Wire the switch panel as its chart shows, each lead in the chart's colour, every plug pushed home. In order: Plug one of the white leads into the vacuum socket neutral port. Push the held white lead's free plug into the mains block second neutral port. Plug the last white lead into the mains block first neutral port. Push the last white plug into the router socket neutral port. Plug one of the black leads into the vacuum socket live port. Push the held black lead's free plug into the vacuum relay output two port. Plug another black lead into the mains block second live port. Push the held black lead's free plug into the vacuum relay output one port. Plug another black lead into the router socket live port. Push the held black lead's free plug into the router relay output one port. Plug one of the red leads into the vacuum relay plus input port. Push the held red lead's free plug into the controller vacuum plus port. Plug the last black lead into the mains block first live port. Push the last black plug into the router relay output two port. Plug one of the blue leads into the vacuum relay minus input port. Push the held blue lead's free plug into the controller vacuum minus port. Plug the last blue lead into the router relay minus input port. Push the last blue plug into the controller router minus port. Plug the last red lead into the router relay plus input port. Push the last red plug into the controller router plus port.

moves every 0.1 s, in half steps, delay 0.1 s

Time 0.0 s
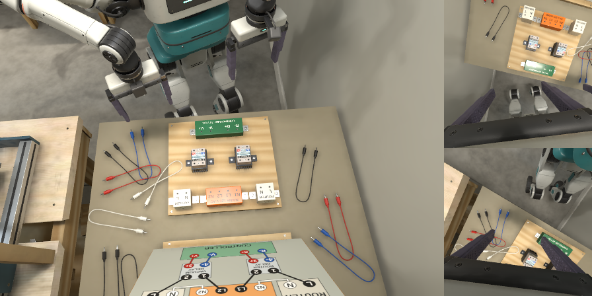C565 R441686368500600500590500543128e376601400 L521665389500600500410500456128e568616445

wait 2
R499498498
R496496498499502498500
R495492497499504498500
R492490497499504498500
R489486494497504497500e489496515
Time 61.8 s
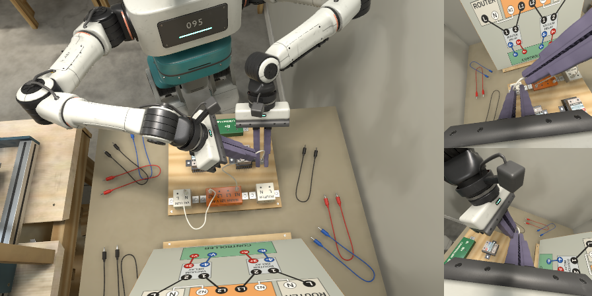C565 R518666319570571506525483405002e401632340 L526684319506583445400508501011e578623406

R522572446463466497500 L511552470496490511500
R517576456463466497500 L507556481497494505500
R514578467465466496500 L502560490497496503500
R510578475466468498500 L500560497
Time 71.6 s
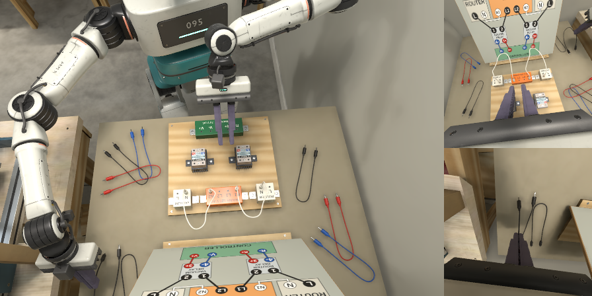C565 R410707247507591459600493503001e380647345 L497675335504584446400500492019e563612400

R508386533502524487500e476448518 L417502514
R510378539504526486506 L420502514
R515374545505528485500 L420504514500500500540
R519376552505530485500 L420502514498500501540
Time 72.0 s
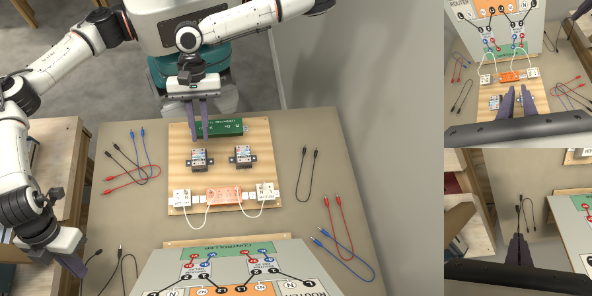C565 R412681255509591459597483483002e375636349 L479676338505584446400500492019e547609395

R521378558505530485500 L422502514498502501540
R527380564507530483500 L437500510500502500540
R533384569508530485500 L453500507500500500530
R539390575508528485500 L476500505
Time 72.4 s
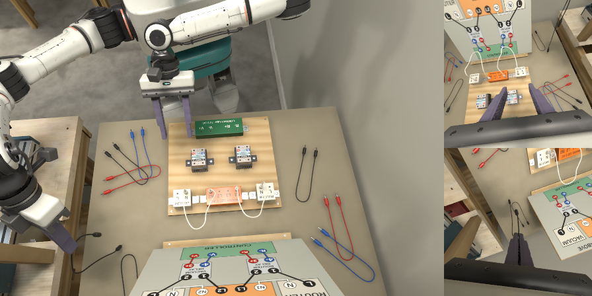C565 R417655269510591460588473461002e374627352 L465676340505584446400501492059e534609392

R544392578508528485500
R548398583511526485500 L500500500
R555406588512522484500e526446512
R559414586516518481500e523442520
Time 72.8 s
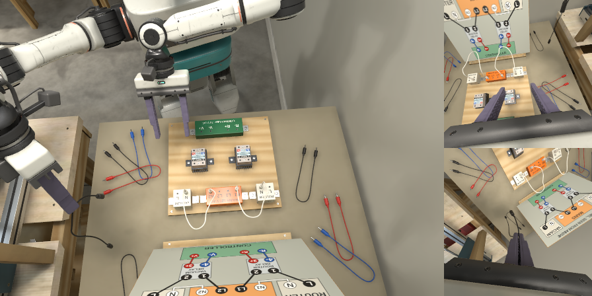C565 R426635284512592464577468444002e377619354 L464676340504584446400500492070e533608392

R562422587516514478500e521438527
R564432583519510476500e517448525
R564438580519506473500e514460522
R566446573521502469500e510474515
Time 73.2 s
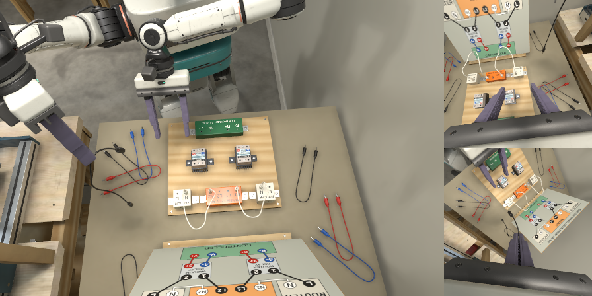C565 R439619303524593473565464433002e381607359 L464676340504584446400500492070e534609392

R565454568521498466500e505488506
R562462560521496466500
R559470552519494467500
R551478543518492469500
